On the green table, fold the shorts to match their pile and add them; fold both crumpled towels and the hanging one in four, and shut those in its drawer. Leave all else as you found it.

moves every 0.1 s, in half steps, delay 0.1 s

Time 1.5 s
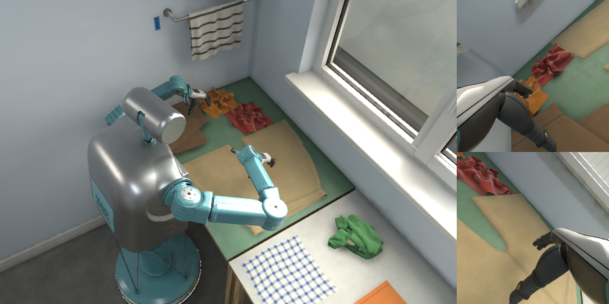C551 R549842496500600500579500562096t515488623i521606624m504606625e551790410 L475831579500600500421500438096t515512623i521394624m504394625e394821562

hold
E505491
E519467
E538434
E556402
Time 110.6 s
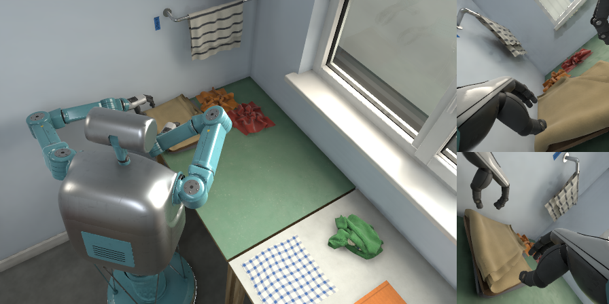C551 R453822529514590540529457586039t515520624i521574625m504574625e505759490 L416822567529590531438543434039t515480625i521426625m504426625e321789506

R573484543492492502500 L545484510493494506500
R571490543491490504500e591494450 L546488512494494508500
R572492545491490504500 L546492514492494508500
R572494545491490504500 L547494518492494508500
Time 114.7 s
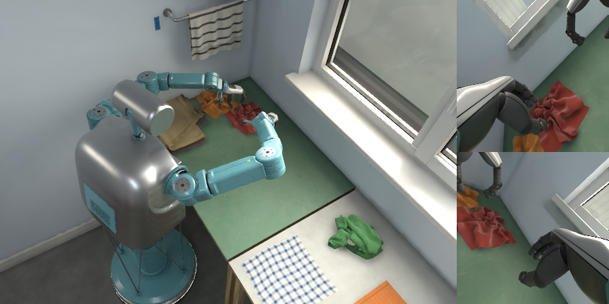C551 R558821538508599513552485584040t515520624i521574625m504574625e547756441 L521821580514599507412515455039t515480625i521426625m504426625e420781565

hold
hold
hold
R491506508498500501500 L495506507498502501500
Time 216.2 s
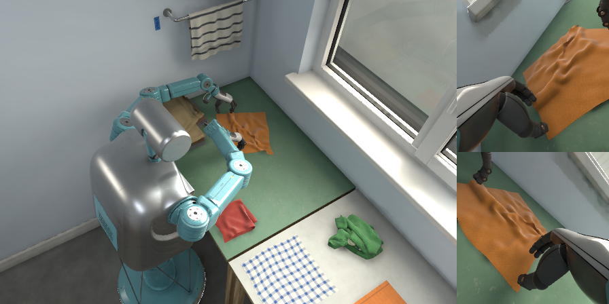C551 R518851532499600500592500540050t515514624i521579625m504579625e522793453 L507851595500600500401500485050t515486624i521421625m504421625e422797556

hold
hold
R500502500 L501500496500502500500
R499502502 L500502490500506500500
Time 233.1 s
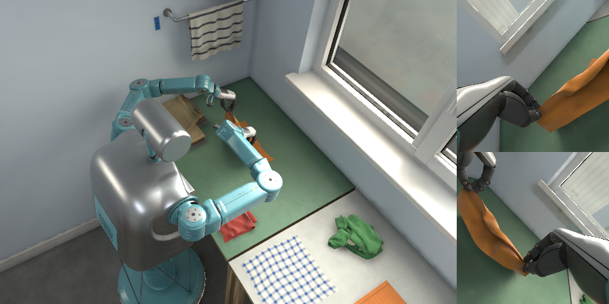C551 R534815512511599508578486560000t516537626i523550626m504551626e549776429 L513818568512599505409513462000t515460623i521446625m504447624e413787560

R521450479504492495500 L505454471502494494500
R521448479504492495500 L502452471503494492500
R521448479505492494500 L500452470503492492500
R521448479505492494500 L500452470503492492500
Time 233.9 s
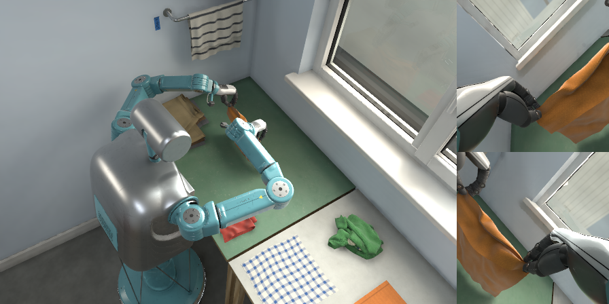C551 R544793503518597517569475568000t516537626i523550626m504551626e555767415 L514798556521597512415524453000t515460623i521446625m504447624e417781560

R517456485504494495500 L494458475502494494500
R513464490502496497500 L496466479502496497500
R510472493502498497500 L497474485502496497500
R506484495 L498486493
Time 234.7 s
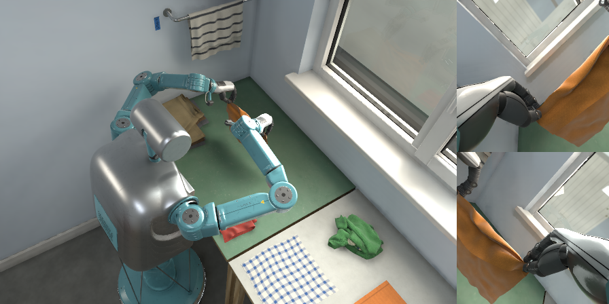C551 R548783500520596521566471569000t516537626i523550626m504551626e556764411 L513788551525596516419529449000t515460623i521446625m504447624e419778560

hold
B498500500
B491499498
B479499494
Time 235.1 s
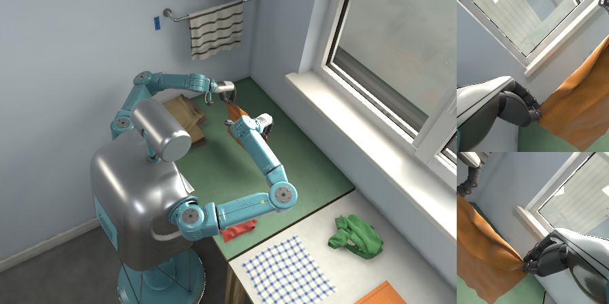C551 R547783500520596521566471569000t516537626i523550626m504551626e555764409 L512789550525596516419529449000t515460623i521446625m504447624e419778559

B466498491
B454498488
B446498486
B441498484
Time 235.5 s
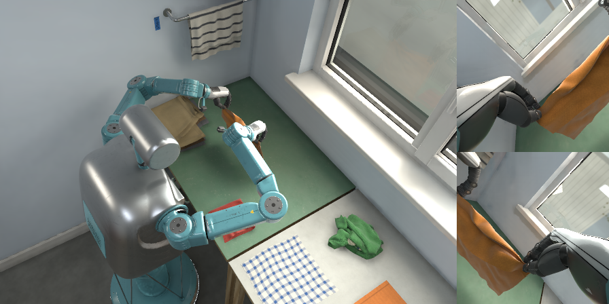C551 R537783485521596520568471567000t516537626i523550626m504551626e540764393 L504789537525596515417529452000t515460623i521446625m504447624e409778547

B441498484
B444498485
B450498487
B459498489
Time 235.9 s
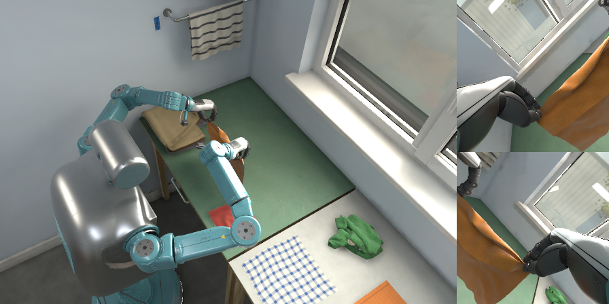C551 R519782463522596520571470564000t516537626i523550626m504551626e519764372 L489788517526596514415529456000t515460623i521446625m504447624e395778532

B470498492
B484499496
hold
hold
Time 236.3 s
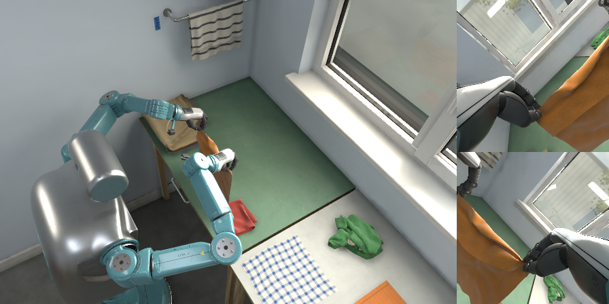C551 R511782454523595519572470562000t515537626i523550626m504551626e511764364 L482788508527595513414530457000t515460623i521446625m504447624e390778527

hold
hold
hold
hold
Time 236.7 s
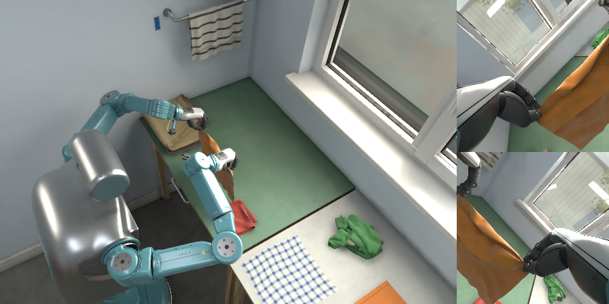C551 R512783455522596519572471563000t515537626i523550626m504551626e512764365 L482788508526596513414529457000t515460623i521446625m504447624e391778527

hold
hold
hold
hold
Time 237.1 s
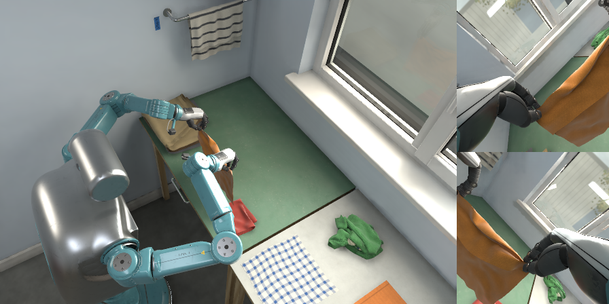C551 R512783455522596519572471563000t515537626i523550626m504551626e512764365 L482788508526596513414529457000t515460623i521446625m504447624e391778527

hold
hold
hold
hold
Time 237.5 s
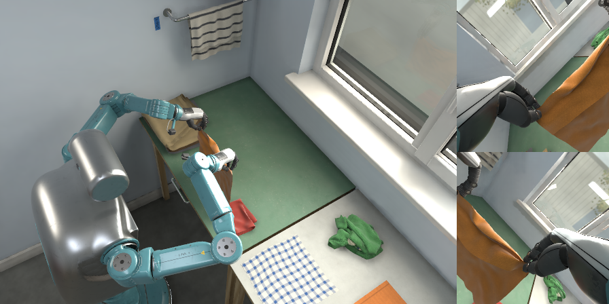C551 R512783455522596519572471563000t515537626i523550626m504551626e512764365 L482788508526596513414529457000t515460623i521446625m504447624e391778527

hold
hold
hold
hold
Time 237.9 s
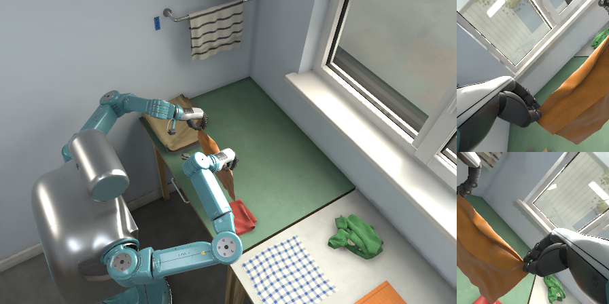C551 R512783455522596519572471563000t515537626i523550626m504551626e512764365 L482788508526596513414529457000t515460623i521446625m504447624e391778527

hold
hold
B504500500
B516500499
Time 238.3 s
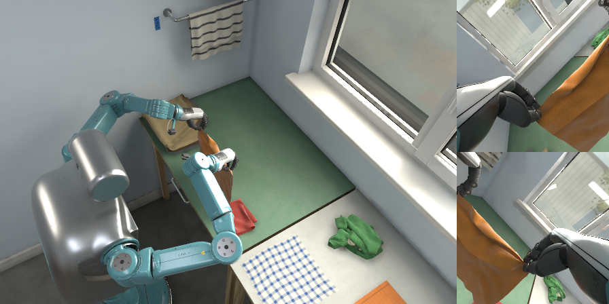C551 R512783455522596519572471563000t515537626i523550626m504551626e512764365 L482788508526596513414529457000t515460623i521446625m504447624e391778527

B530500499
B538500498
B534500498
B521500499
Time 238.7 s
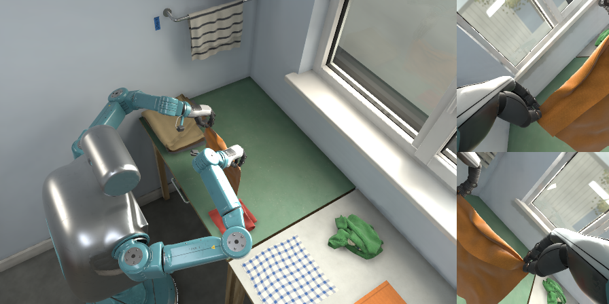C551 R524783461522596519573471562000t515537626i523550626m504551626e524764372 L495789515526596513414529458000t515460623i521446625m504447624e404778535

hold
hold
hold
hold
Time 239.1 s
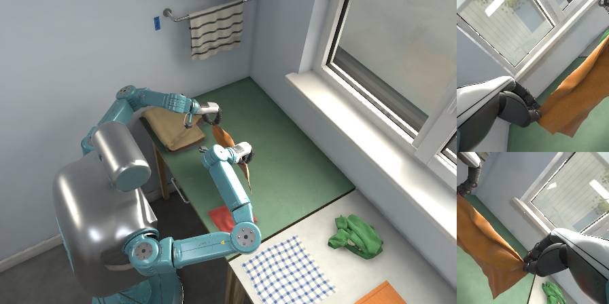C551 R526782463523596519573471562000t515537626i523550626m504551626e525764373 L497788517526596513414530458000t515460623i521446625m504447624e405778536

hold
hold
hold
hold
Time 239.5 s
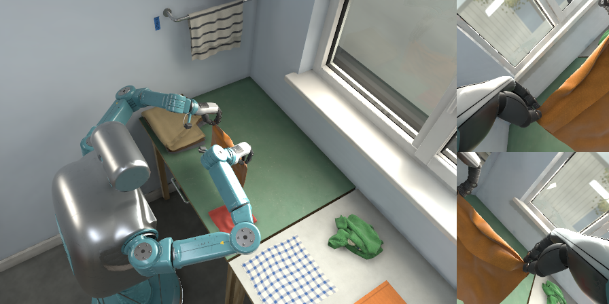C551 R526783463522596519573471562000t515537626i523550626m504551626e525764373 L497788517526596513414529458000t515460623i521446625m504447624e405778536

hold
R501502514 L501502514
R501502533 L498502529
R500506549 L495506546
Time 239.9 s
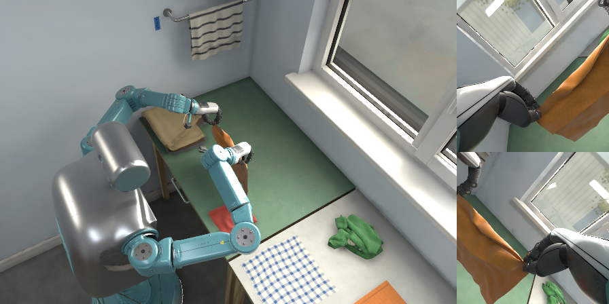C551 R526783465522596519573471562000t515537626i523550626m504551626e525764376 L497789518526596513414529458000t515460623i521446625m504447624e404778536

R498510557499500502500 L493510554499500502500
R496514556 L490514555
R494518552499500502500 L489518549499500502500
R493520542498500503500 L488522539498500503500
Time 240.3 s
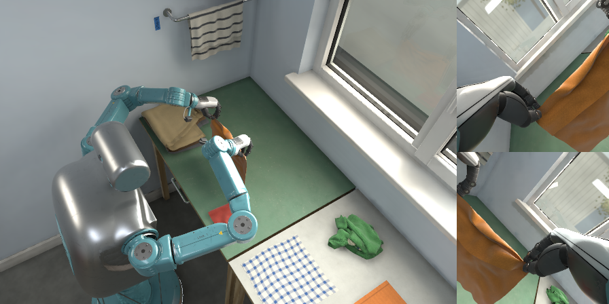C551 R526785476521596518573472562000t515537626i523550626m504551626e522765386 L495791529525596512414528458000t515460623i521446625m504447624e397780537

R493522531498500503500 L488524530497500505500
R494526517498500503500 L492526516499500506500
R494530506497500505500 L492530505499498506500
R487536494495498509500e502508497 L485536493497498510500
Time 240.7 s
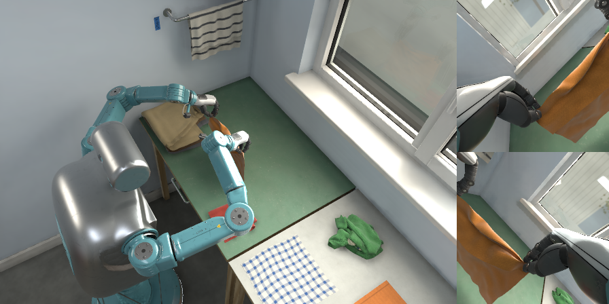C551 R524791482519597516574476563000t515537626i523550626m504551626e521767391 L493796534522597511413524457000t515460623i521446625m504447624e395781537

R478542486492498509500e502510497 L478542486494500510500
R473544483492500509500 L473544483494500510500
R472544485492500509500 L471542482495500511500
R473540483492500509500 L471540482495500511500
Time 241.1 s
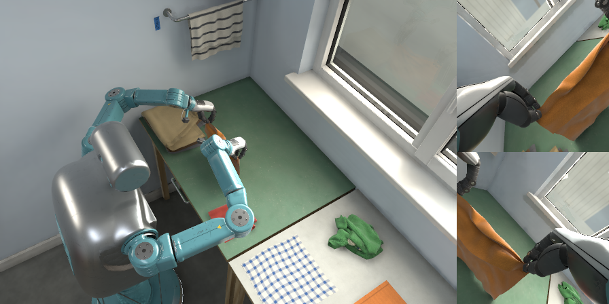C551 R519799479512599511575484564000t515537626i523550626m504551626e521770390 L488805532515599507412516456000t515460623i521446625m504447624e391783537

R471538482493500507500 L472538481495500509500
R469536481493500507500 L471536482495500509500
R469536481493500507500 L469534481497500510500
R469534481494500506500 L468534480497500510500
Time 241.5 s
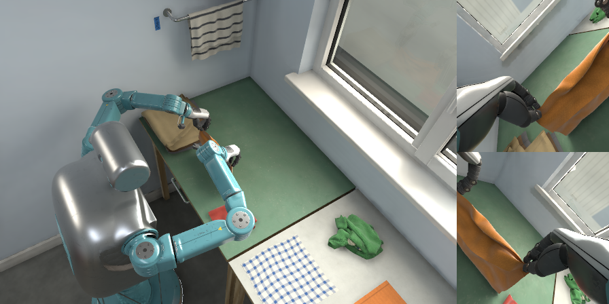C551 R513807475507600506575491565000t515537626i523550626m504551626e521774390 L481813528508600504411509455000t515460623i521446625m504447624e387785537

R468534480494500506500 L468534480496500507500
R468534480496500507500 L468534480496500507500
R468534480493500507500e501512498 L468534480495500509500
R469536481493500507500 L469534481497500510500e481498500
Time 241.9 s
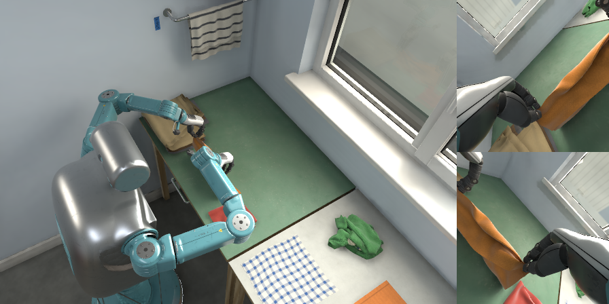C551 R506815471502600502576497565000t515537626i523550626m504551626e521778389 L474820523503600501411503455000t515460623i521446625m504447624e383786537

R468534483493500507500 L469534481496502510500
R469534481493500507500 L469532481495500509500
R469536481493500507500 L469534479495500509500
R469536481493500507500 L468534480497500510500
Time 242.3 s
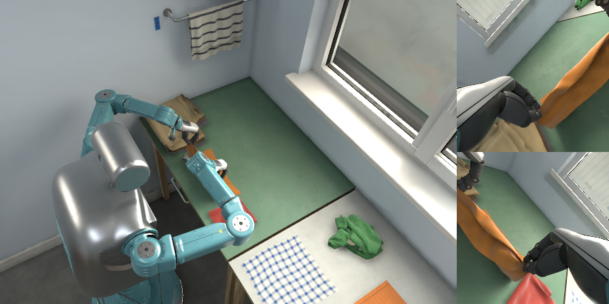C551 R499822466497600497576504565000t515537626i523550626m504551626e521782389 L467827519496600498411496455000t515460623i521446625m504447624e379786537

R469534481493500507500 L469532481495500511500
R471534482495500509500 L471530482495500509500
R473530483495500509500 L473528483495500509500
R478524486494500506500 L478522486496500507500
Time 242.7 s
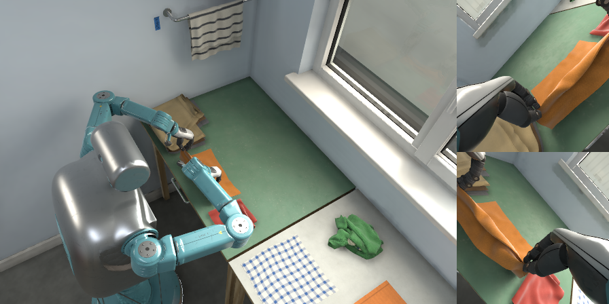C551 R493830462491599493575511565000t515537626i523550626m504551626e520786389 L461834515490599495411489456000t515460623i521446625m504447624e376787536

R484518492495500504500 L485516491497500505500
R491510495 L491508495
hold
R500500500
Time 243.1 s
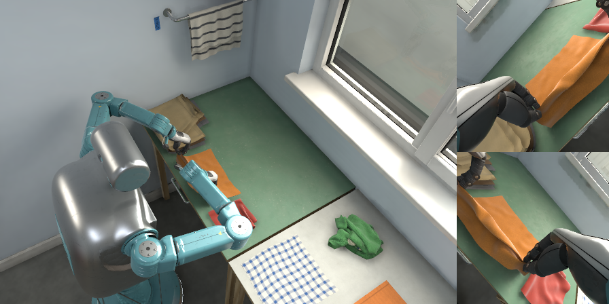C551 R490833460489599490575515564000t515537626i523550626m504551626e520788390 L458837513487599493411485456000t515460623i521446625m504447624e375787536

hold
hold
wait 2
R503508502 L503506502
R509516505 L509514505
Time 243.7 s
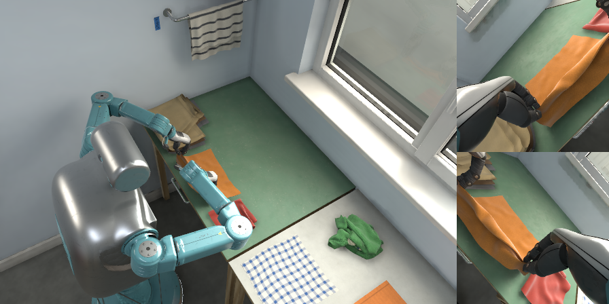C551 R490833461489599490575515565000t515537626i523550626m504551626e520788390 L458837513487599493411485456000t515460623i521446625m504447624e375787536

R515528507 L515522509
R518536509e500510496 L520526512
R519540511 L526528516501500498500
R519540511503500499500 L527528517
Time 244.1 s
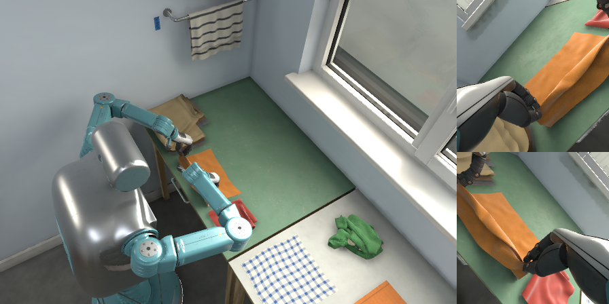C551 R493839462489599490575515564000t515537626i523550626m504551626e520791389 L461842515487599493411485456000t515460623i521446625m504447624e378790536

R519540511504500498500 L529528518502500497500
R520538512503500495500 L529528518503500495500
R522536514503500495500 L529528518503500495500
R524534515505500496500 L527528517503500495500
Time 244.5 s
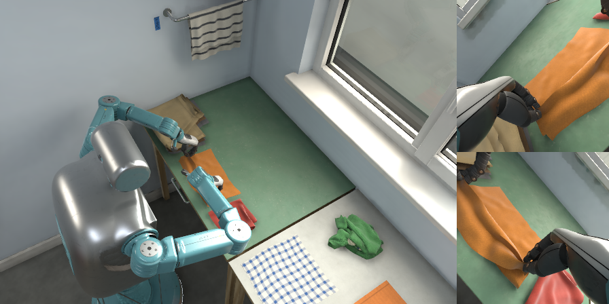C551 R497847465491599492575512565000t515537626i523550626m504551626e519795388 L468848519489599494411488456000t515460623i521446625m504447624e382794535

R520526512 L522524514
R514516508 L515516509e512502500
R507508504 L509508505
hold
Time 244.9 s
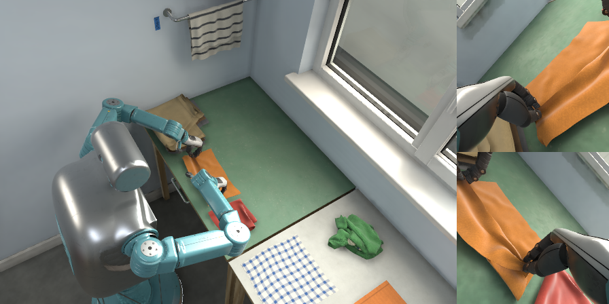C551 R501852467492599493575510565000t515537626i523550626m504551626e518797388 L472852521491599496411490456000t515460623i521446625m504447624e385795535

hold
R500500500
hold
R498500499 L497500498499500502500
R491498495496500502500 L490498494498500503500
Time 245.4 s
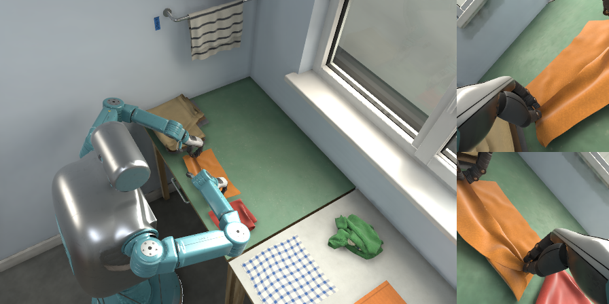C551 R501852467492599494575510565000t515537626i523550626m504551626e518797388 L472852521490599495411489456000t515460623i521446625m504447624e385795535

R483498490493500507500 L481496489495500509500
R475498487490500513500 L471498482493500515500
R470498484488500516500e499494506 L466498479491500518500
R469500481485500517500 L464500478491500518500
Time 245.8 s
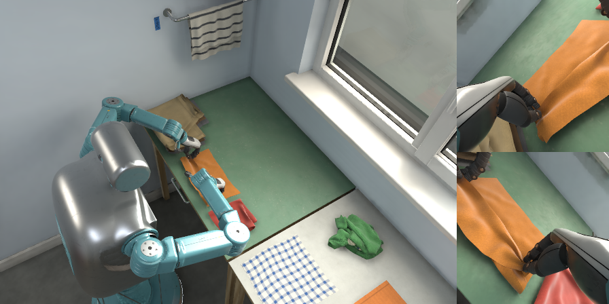C551 R496852464484598487574520564000t515537626i523550626m504551626e518796389 L466852518482598491412479457000t515460623i521446625m504447624e384794535

R468500480486500515500 L464502478491500518500
R468502480489500514500 L464504478491500518500
R468502480491500511500 L462502477493500515500
R466502479 L462500477
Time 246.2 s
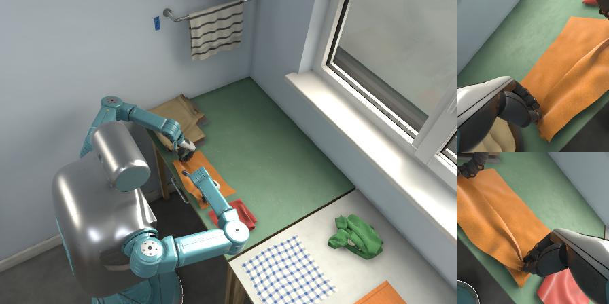C551 R489852460475594479572533562000t515537626i523550626m504551626e518797389 L458852513470594485416467458000t515460623i521446625m504447624e383793535

R464502478 L461500476
R466502479499500502500 L461502476
R471500482 L466502479
R476500485 L474502484
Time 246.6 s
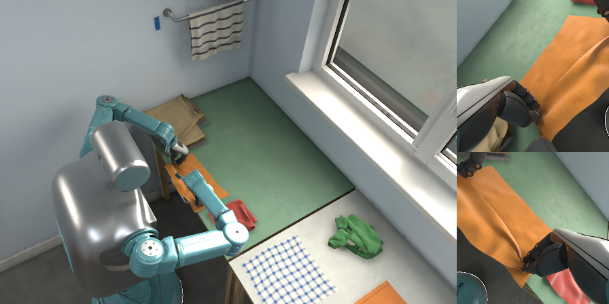C551 R482852455474594478571534561000t515537626i523550626m504551626e517799389 L450852508470594485416466458000t515460623i521446625m504447624e377792535

R485500491 L485500491
hold
hold
hold
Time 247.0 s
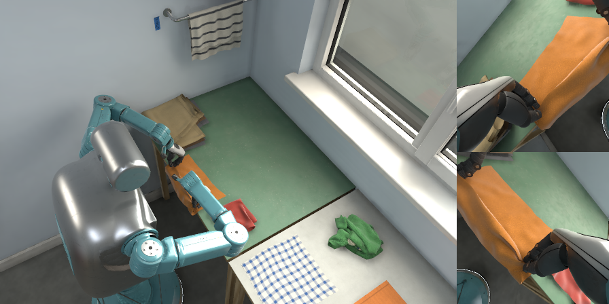C551 R480852454474594478571534561000t515537626i523550626m504551626e517799389 L448852506470594485416466458000t515460623i521446625m504447624e376792535

hold
hold
hold
hold
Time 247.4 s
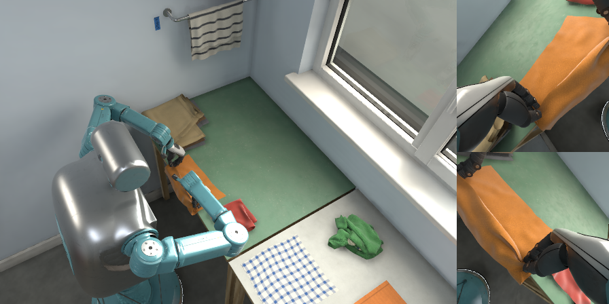C551 R480852454474594478571534561000t515537626i523550626m504551626e517799389 L448852507469594485416466458000t515460623i521446625m504447624e376792535

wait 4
R502486501502500497500 L502488501501500498500
R503470502503500495500e507478504 L503472502503500495500
R504454505506500494500e509468505 L507456504504500493500
R509442505507500493500 L510446506503500490500
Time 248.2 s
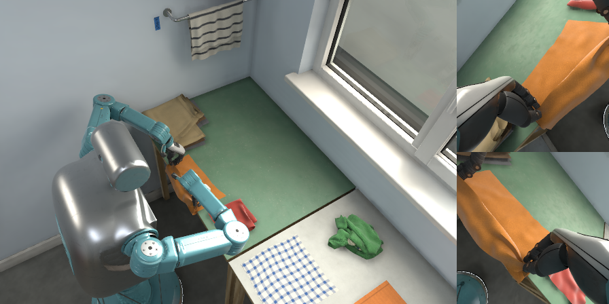C551 R480847455477595480572531562000t515537626i523550626m504551626e518796390 L449847507472595487415469458000t515460623i521446625m504447624e375790535

R514436508507500493500 L514440508503500490500
R517434510505500491500 L517438510505500491500
R522434514505500491500 L522440514505500491500
R526434516506500494500 L527442517502500492500
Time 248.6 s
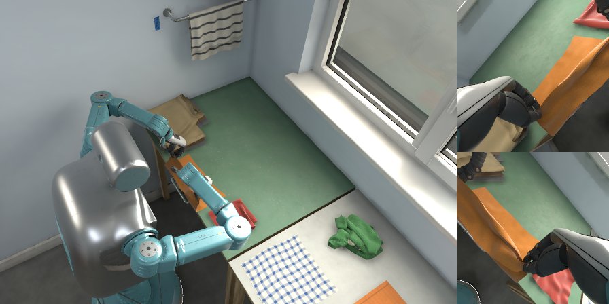C551 R484833457482597485574523563000t515537626i523550626m504551626e519788391 L453834509479597490413477457000t515460623i521446625m504447624e375786536

R529434518506500494500 L531442519502500492500
R534436521504500493500 L534442521504500493500e525482506
R539438524503500495500 L538444523503500495500
R543438526503500495500e504458500 L543446526503500495500
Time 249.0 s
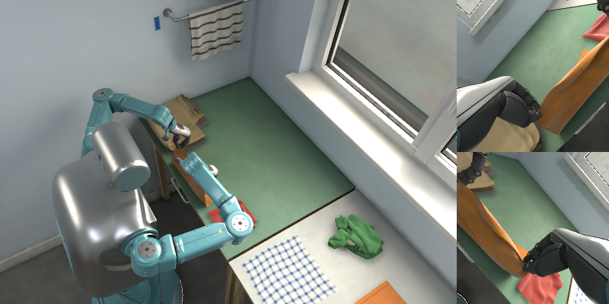C551 R491819462486598488575518564000t515537626i523550626m504551626e520781392 L460822514484598492412482456000t515460623i521446625m504447624e380783537

R544442527505500496500e502458501 L544448527503500495500
R546446528506500494500 L546452528503500495500
R549448527506500494500 L546454528504500493500
R548452529504500493500 L548458529502500492500
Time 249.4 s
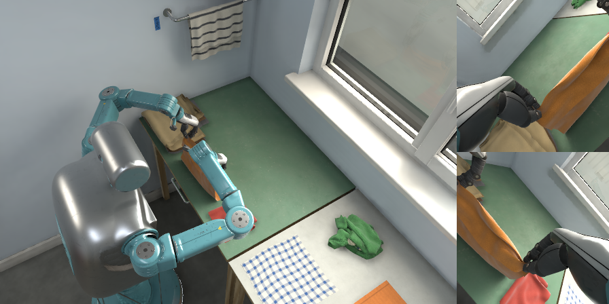C551 R501808468490599492575513565000t515537626i523550626m504551626e520773392 L470812520488599494411486456000t515460623i521446625m504447624e388781538

R548458529504500493500 L548462529502500492500
R548462529507500493500 L548466529505500491500
R551462531508500491500 L550468530506500490500
R553464532508500491500 L553468532506500490500
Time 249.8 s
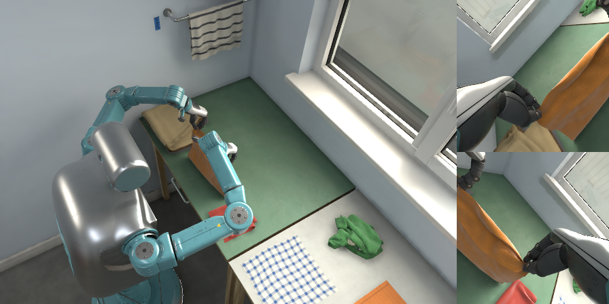C551 R512799474495600495576507565000t515537626i523550626m504551626e519768393 L480804527493600497411493456000t515460623i521446625m504447624e396780537

R555464533508500491500 L554468535505500489500
R557466533508500491500 L556470534506500487500
R558470535509500489500 L558472535507500488500
R560472536509500489500e490482513 L558476535507500488500e536488491
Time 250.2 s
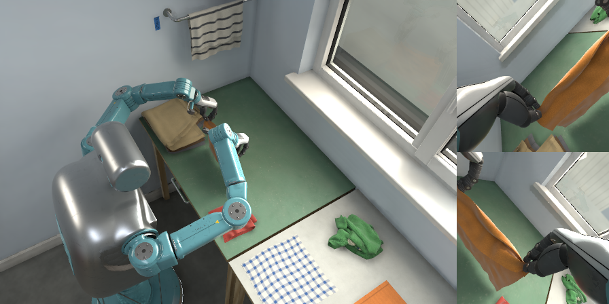C551 R524792482501600501576498565000t515537626i523550626m504551626e518765396 L492798534501600501410502456000t515460623i521446625m504447624e404778536

R561478537508500491500 L558480535505500489500e536488491
R561482537507500493500 L560484536503500490500
R561490537506500494500 L560492536504500493500
R561494537506500494500 L560494536504500493500
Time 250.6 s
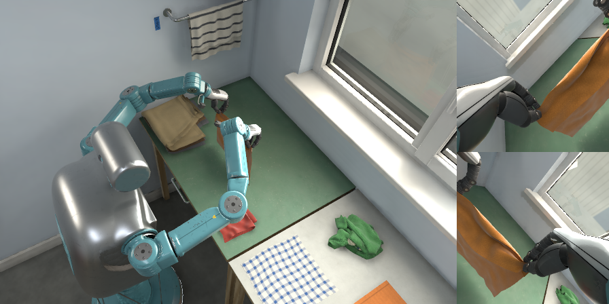C551 R537788490506600505576492565000t515537626i523550626m504551626e514763401 L505794542507600503411508456000t515460623i521446625m504447624e413776534

R558500535 L556498534504500493500
R553502532503500495500e471488536 L551502531
R544504527e470482533 L541504525
R532502520e472484527 L531502519
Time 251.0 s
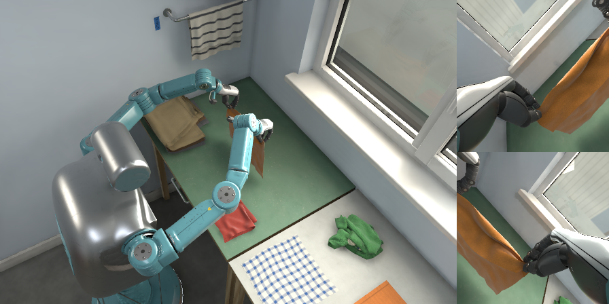C551 R548788497509599507575489565000t515537626i523550626m504551626e508760409 L516794549510599505411511456000t515460623i521446625m504447624e422775530

R516502512 L517502510
hold
L500500500501498498500
hold
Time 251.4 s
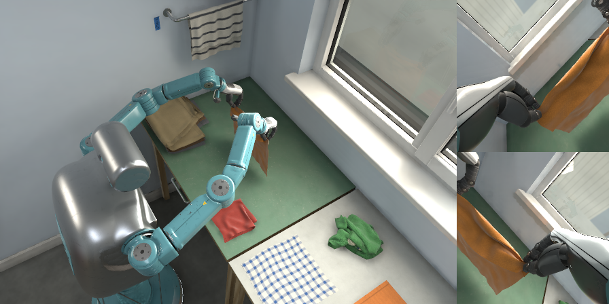C551 R550788499509599507575488565000t515537626i523550626m504551626e506759411 L518795550510599505411512456000t515460623i521446625m504447624e424775529

hold
hold
hold
hold
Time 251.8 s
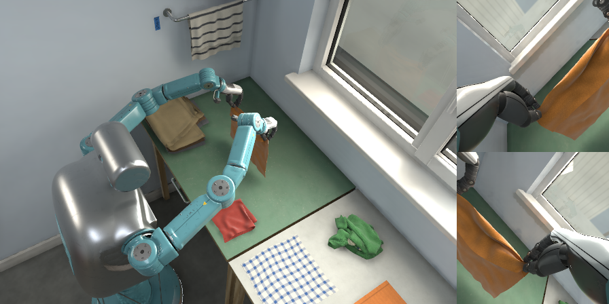C551 R551788499509599507575488565000t515537626i523550626m504551626e506760411 L518795551511599505411512455000t515460623i521446625m504447624e424775529

hold
hold
hold
hold
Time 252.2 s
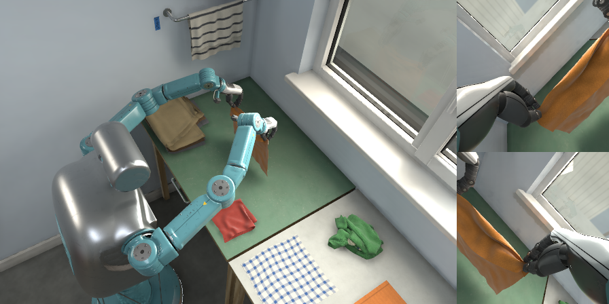C551 R550788499509599507575488565000t515537626i523550626m504551626e506760411 L518795551511599505411512455000t515460623i521446625m504447624e424775529

hold
hold
hold
hold
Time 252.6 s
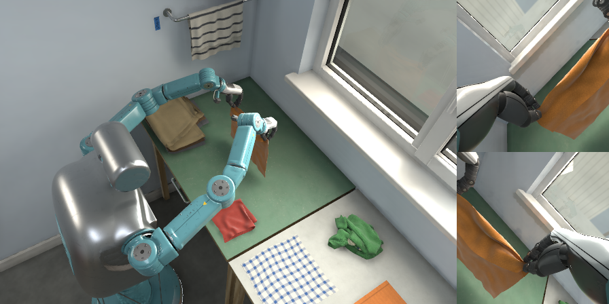C551 R550788499509599507575488565000t515537626i523550626m504551626e506760411 L518795551511599505411512455000t515460623i521446625m504447624e424775529

hold
hold
hold
hold
